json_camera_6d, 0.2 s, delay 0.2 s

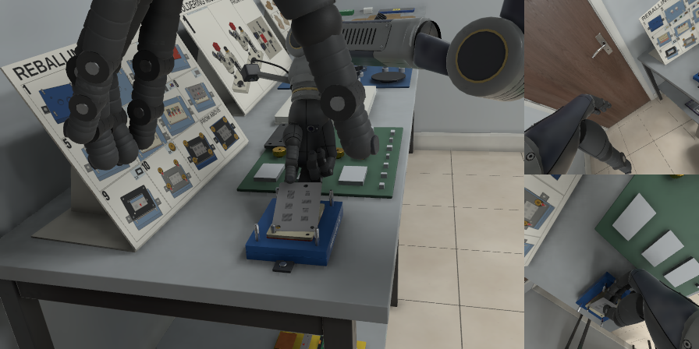R 43 11 773, -20 65 -73, 15 76 64, 6, tips 15 36 124, 24 57 125, 6 57 126, -10 40 66, -21 39 60. L -12 -21 262, 10 91 41, 95 3 -30, 96, tips 15 12 123, 21 -106 124, 4 -106 125, -13 -107 122, -28 -104 102. Base. Camera 390, -9 -91 -41
{"right": {"position": [0.043, 0.011, 0.773], "rotation": [-0.970, -0.018, 0.244, 0.145, 0.758, 0.636], "gripper": 0.006, "thumb": [0.015, 0.036, 0.124], "index": [0.024, 0.057, 0.125], "middle": [0.006, 0.057, 0.126], "ring": [-0.010, 0.040, 0.066], "little": [-0.021, 0.039, 0.060]}, "left": {"position": [-0.012, -0.021, 0.262], "rotation": [0.286, -0.418, 0.862, 0.953, 0.034, -0.300], "gripper": 0.096, "thumb": [0.015, 0.012, 0.123], "index": [0.021, -0.106, 0.124], "middle": [0.004, -0.106, 0.125], "ring": [-0.013, -0.107, 0.122], "little": [-0.028, -0.104, 0.102]}, "base": [0.000, 0.000, 0.000]}

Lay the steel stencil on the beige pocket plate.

{"right": {"position": [0.043, 0.011, 0.773], "rotation": [-0.970, -0.018, 0.243, 0.145, 0.758, 0.636], "gripper": 0.000, "thumb": [0.015, 0.042, 0.124], "index": [0.024, 0.051, 0.125], "middle": [0.006, 0.051, 0.126], "ring": [-0.010, 0.040, 0.066], "little": [-0.021, 0.039, 0.060]}, "left": {"position": [-0.012, -0.021, 0.262], "rotation": [0.286, -0.419, 0.862, 0.954, 0.035, -0.299], "gripper": 0.096, "thumb": [0.015, 0.012, 0.123], "index": [0.021, -0.106, 0.124], "middle": [0.004, -0.106, 0.125], "ring": [-0.013, -0.107, 0.122], "little": [-0.028, -0.104, 0.102]}, "base": [0.000, 0.000, 0.000]}
